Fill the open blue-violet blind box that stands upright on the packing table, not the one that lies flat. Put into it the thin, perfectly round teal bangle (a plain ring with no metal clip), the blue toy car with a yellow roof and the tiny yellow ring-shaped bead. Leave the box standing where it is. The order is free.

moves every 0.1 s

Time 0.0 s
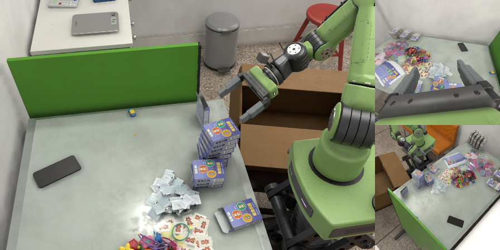C547 R531691446421544457447487584094e616617471

R500499500500500500462
R497502500
R493506499500500499500
R485513500500500497500
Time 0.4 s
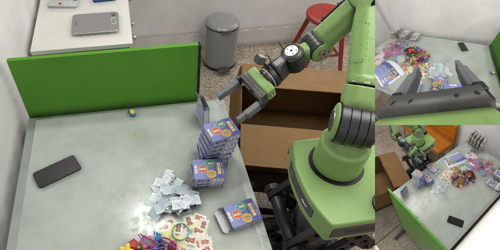C547 R529693446422545457446487583078e615618472

R475521500500500496500
R467528497500501495500
R463534493500502494500
R464537486501503494500
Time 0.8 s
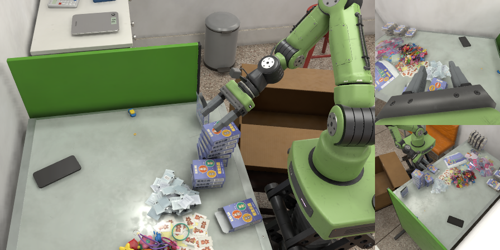C547 R515707444425550457447492584056e600626480

R468539479502504494500
R473538472503506494500
R476537466503508495500
R481536463503508495500e444530491
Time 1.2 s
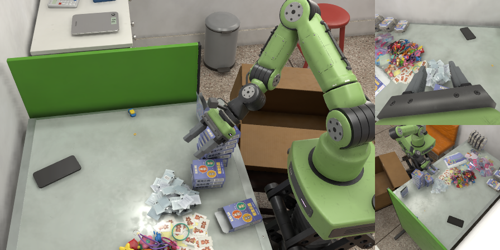C547 R503724431426558466454493588056e577638481

R486537460502509495500
R491536460501509495500
R495537459501510494500
R500537460500510494500
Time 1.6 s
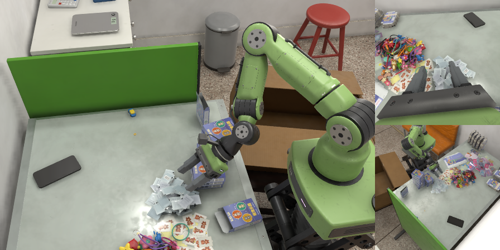C547 R499740414427564477466495594056e551651470

R505537461499510495500
R508533466499510495500
R509526472499508496500
R506517480499506497500
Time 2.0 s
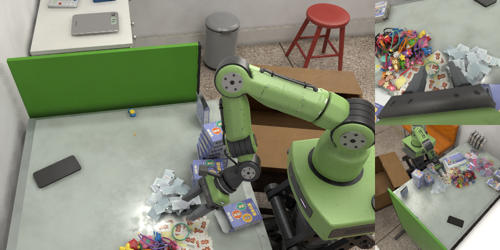C547 R502754399429568484477499597056e530655436

R504511489499504498500
R502504497
hold
R501499503500501500500
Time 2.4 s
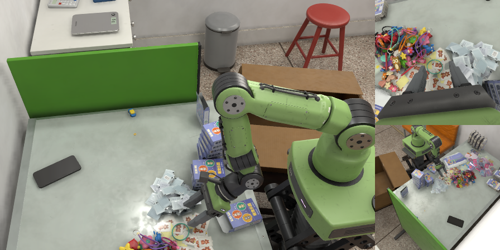C547 R503756397429569485480500598056e528654418

R501499501
hold
hold
hold
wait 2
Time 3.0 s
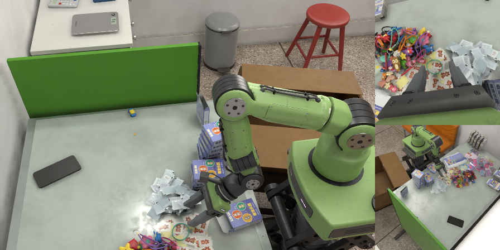C547 R503756397429569486480500598056e528653416

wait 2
R498502501500500500462
R495506501500499501500e498512524
R490512502500498501500
R486516503499498502500
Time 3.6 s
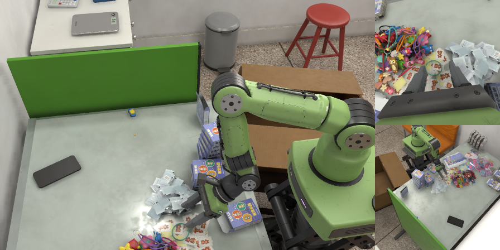C547 R500759398429569485479499598051e527658424

R485518502499498502500
R487516502
R492513500499499501500
R496511500
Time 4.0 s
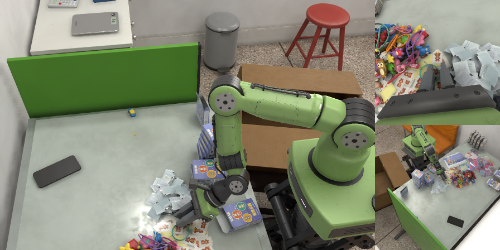C547 R495766398428567483478500597018e527668434

R498508501500499500500
R499505501
hold
hold
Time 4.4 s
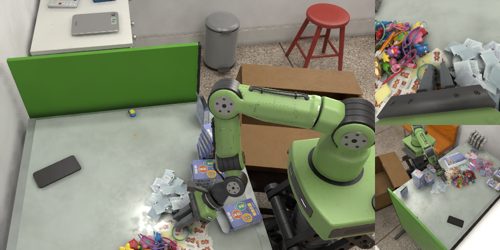C547 R494769398428567483477500597018e527671434

hold
R501499501500500500488
hold
hold
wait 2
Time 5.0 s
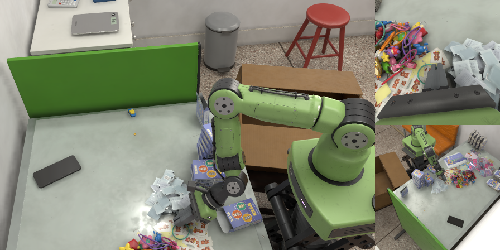C547 R494769399428567483477500597003e527671434

hold
hold
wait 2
R501498500
hold
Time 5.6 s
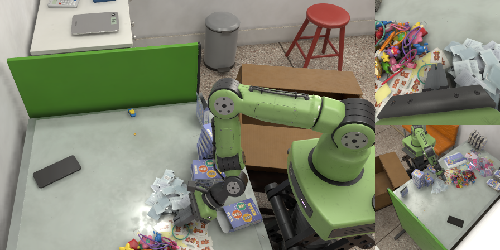C547 R494769399428567483477500597003e527671434

R501498501
R501498501
hold
hold
hold
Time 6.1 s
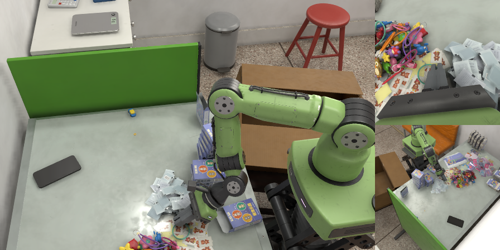C547 R494769399428567483477500597003e527671434

R501493500
R500485501501500501500
R500472507505496502500
R500463515510490502500
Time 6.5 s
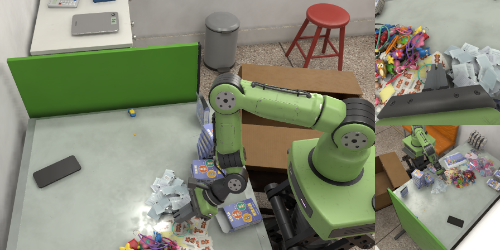C547 R494763400427567483474497597003e528664434

R500460525516484503500
R500463532522478504500
R499466535525476505500
R499469536525475505500
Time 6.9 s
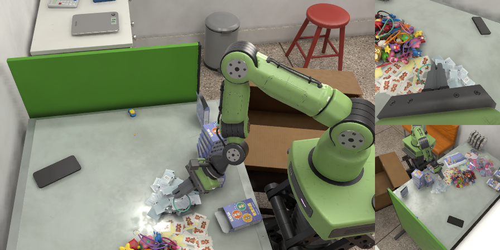C547 R493747412428568482449467580003e535647445

R499471536525474505500
R499472537526474506500
R500473537526474506500
R502474537526474506500
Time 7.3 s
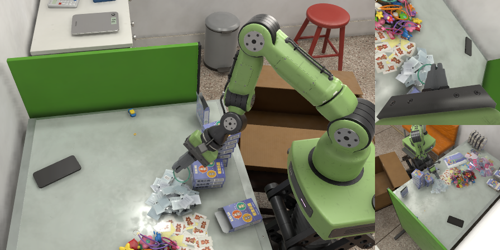C547 R492735428430568481430439538003e547635454

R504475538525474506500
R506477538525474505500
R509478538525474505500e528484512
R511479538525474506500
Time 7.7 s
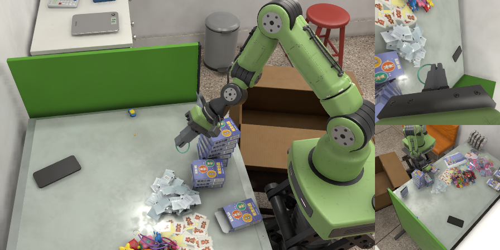C547 R494725444431570480432428485003e559626460

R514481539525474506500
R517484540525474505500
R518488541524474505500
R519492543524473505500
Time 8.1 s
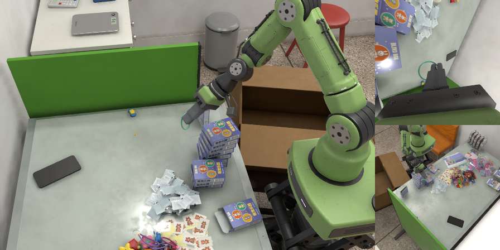C547 R501719462433571480453438437002e569622465

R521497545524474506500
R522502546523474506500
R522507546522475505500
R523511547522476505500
